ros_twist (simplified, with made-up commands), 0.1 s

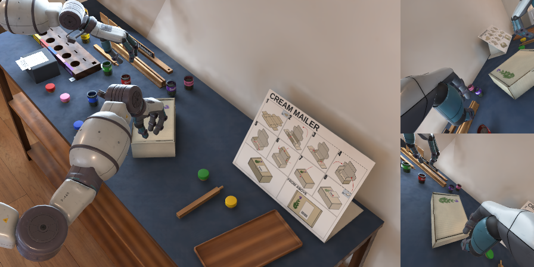R 830 9 156, -5 -1 -100, 86 51 -5, 14, tips 21 41 153, 30 75 154, 6 76 154. L 850 411 165, 29 -7 -96, -88 39 -29, 26, tips 22 -35 153, 30 -81 155, 6 -81 154. Base. Camera 592 -1150 1324, 24 66 -71, 94 -34 0

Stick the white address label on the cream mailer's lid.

right_twist: {linear: {x: 0.108, y: -0.104, z: -0.044}, angular: {x: 0.01, y: -0.11, z: 0.36}}
right_gripper: {position: 0.014}
right_thumb: {thumb_x: 0.000, thumb_y: 0.000, thumb_z: 0.000}
right_index: {index_x: 0.000, index_y: 0.000, index_z: 0.000}
right_middle: {middle_x: 0.000, middle_y: 0.000, middle_z: 0.000}
left_twist: {linear: {x: -0.213, y: 0.100, z: -0.019}, angular: {x: -0.04, y: -0.15, z: 0.41}}
left_gripper: {position: 0.025}
left_thumb: {thumb_x: 0.000, thumb_y: 0.000, thumb_z: 0.000}
left_index: {index_x: 0.000, index_y: 0.000, index_z: 0.000}
left_middle: {middle_x: 0.000, middle_y: 0.000, middle_z: 0.000}
cmd_vel: {linear: {x: 0.000, y: 0.000}, angular: {z: 0.00}}
